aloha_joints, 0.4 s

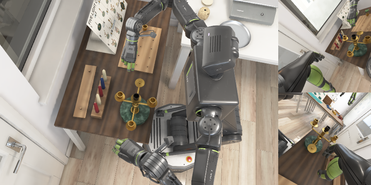R joints 75 70 -73 122 107 -62 -34, 366 -187 206, 1 1 -100, 16 99 1, 48, tips 15 15 124, 23 78 125, 6 78 125, -10 40 66, -21 39 60. L joints 71 79 -27 115 108 -94 0, 361 324 400, 0 0 -100, -76 64 0, 96, tips 15 12 123, 21 -106 124, 4 -106 125, -13 -107 122, -28 -104 102. Torso joints 406. Base. Camera 382 533 1448, -4 -41 -91, -100 -1 5
[1.235, 1.373, -0.469, 2.001, 1.878, -1.643, 0.007, 1.00, 0.015, 0.012, 0.123, 0.021, -0.106, 0.124, 0.004, -0.106, 0.125, -0.013, -0.107, 0.122, -0.028, -0.104, 0.102, 1.307, 1.220, -1.278, 2.129, 1.866, -1.087, -0.594, 0.50, 0.015, 0.015, 0.124, 0.023, 0.078, 0.125, 0.006, 0.078, 0.125, -0.010, 0.040, 0.066, -0.021, 0.039, 0.060, 0.406, 0.000, 0.000, 0.000]

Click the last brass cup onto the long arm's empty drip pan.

[1.236, 1.373, -0.469, 2.001, 1.877, -1.644, 0.007, 1.00, 0.015, 0.012, 0.123, 0.021, -0.106, 0.124, 0.004, -0.106, 0.125, -0.013, -0.107, 0.122, -0.028, -0.104, 0.102, 1.184, 1.439, -1.257, 2.018, 2.031, -1.126, -1.001, 0.51, 0.015, 0.015, 0.124, 0.023, 0.079, 0.125, 0.006, 0.079, 0.125, -0.010, 0.040, 0.065, -0.021, 0.039, 0.060, 0.406, 0.000, 0.000, 0.000]
